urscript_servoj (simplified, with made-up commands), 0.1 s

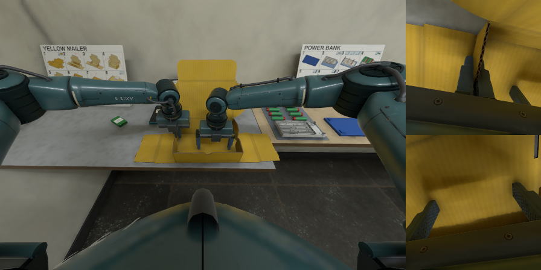R joints 97 19 -109 93 95 -72 73, 455 -45 15, 1 0 -100, -2 -100 0, 109. L joints 96 29 -106 96 -94 73 -113, 500 102 35, 16 0 -99, -2 -100 0, 3. Torso joints 306. Base. Head 0 46. Camera 107 1 436, 70 0 -72, 0 -100 0
right: servoj([1.6856, 0.3313, -1.9078, 1.6249, 1.6596, -1.2652, 1.2780])
right: rq_move(1)
left: servoj([1.6784, 0.5006, -1.8449, 1.6682, -1.6460, 1.2764, -1.9731])
left: rq_move(248)
set_torso([0.306])
set_base([0.000, 0.000, 0.0000])
set_head([-0.0007, 0.8005])

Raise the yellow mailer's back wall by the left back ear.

right: servoj([1.6636, 0.3202, -1.9312, 1.6061, 1.6429, -1.2561, 1.3001])
right: rq_move(0)
left: servoj([1.6659, 0.4886, -1.8463, 1.6522, -1.6254, 1.2794, -2.0013])
left: rq_move(247)
set_torso([0.305])
set_base([0.000, 0.000, -0.0001])
